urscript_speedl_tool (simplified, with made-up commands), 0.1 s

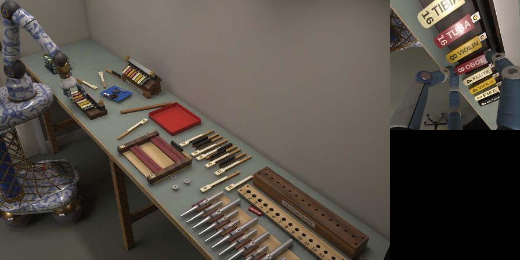R -691 1099 1902, 10 99 2, 92 -8 -39, 40, tips 0 -10 147, 56 33 149, -8 3 147. Base. Camera 1153, -1 57 82, 100 2 0

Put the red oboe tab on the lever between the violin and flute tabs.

speedl(in_tool([0.000, 0.000, 0.000, 0.00, 0.00, 0.00]), a=5)
rq_move(163)
set_thumb([0.000, -0.010, -0.005])
set_index([0.018, 0.011, -0.004])
set_middle([0.001, 0.020, 0.001])
set_base([0.000, 0.000, 0.00])
